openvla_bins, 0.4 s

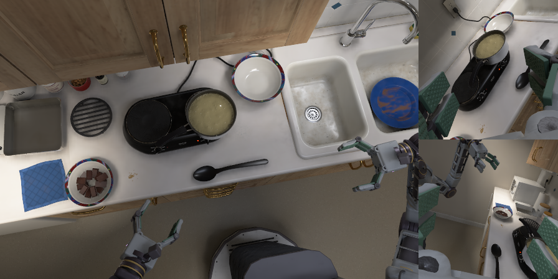R 398 82 944, -97 25 1, -24 -93 29, 112. L -133 211 912, 34 -65 68, 84 53 10, 91. Camera 1368, 0 -26 -97

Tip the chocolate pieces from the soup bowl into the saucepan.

128 128 128 128 128 128 255 80 138 189 112 99 128 165
